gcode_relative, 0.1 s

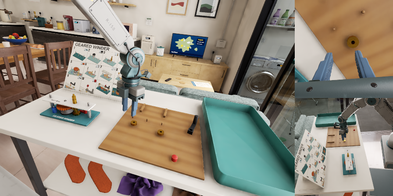R 543 -74 77, 0 1 -100, -26 -97 -1, 41. Camera 100 -329 406, 82 33 -46, 42 -90 10

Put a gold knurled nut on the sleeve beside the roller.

G91 G1 X2.2 Y-5.3 Z-4.6 A-0.3 B0.3 C1.2 S40.8
